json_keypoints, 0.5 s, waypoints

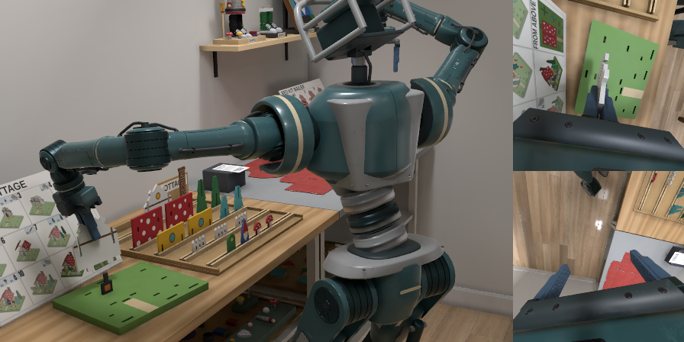R 361 -328 1257, 1 0 -100, 58 82 0, 110. L 294 587 952, -4 -30 -95, -92 -36 15, 6. Base. Camera -1243 1032 1510, 83 -49 -26, -51 -86 -3
{"right": {"points": [360.6, -327.5, 1377.4, 323.8, -381.2, 1257.4, 398.6, -274.9, 1257.4]}, "left": {"points": [298.6, 623.0, 1066.1, 282.0, 582.8, 953.6, 305.7, 592.0, 949.7]}, "base": [0.0, 0.0, 0.000]}

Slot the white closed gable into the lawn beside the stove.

{"right": {"points": [360.7, -327.4, 1377.4, 323.8, -381.2, 1257.4, 398.7, -274.9, 1257.3]}, "left": {"points": [291.8, 637.0, 1024.6, 276.4, 597.4, 911.9, 295.3, 604.7, 908.7]}}
